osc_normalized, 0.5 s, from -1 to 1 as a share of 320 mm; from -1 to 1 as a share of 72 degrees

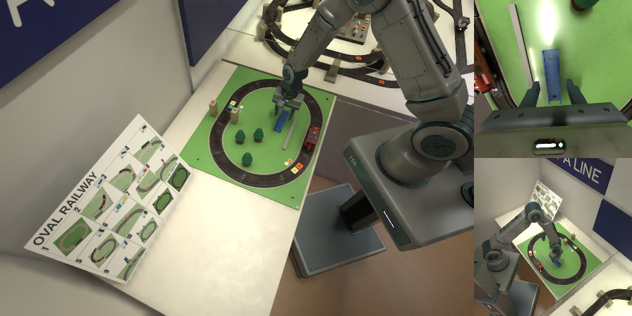R 263 -390 850, -1 0 -100, 76 -65 -1, 52. Base. Camera 652 192 1617, -16 -48 -86, -96 28 2

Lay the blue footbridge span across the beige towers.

[0.002, 0.002, -0.080, 0.002, -0.007, 0.001, 0.05, 0.000, 0.000, 0.000]
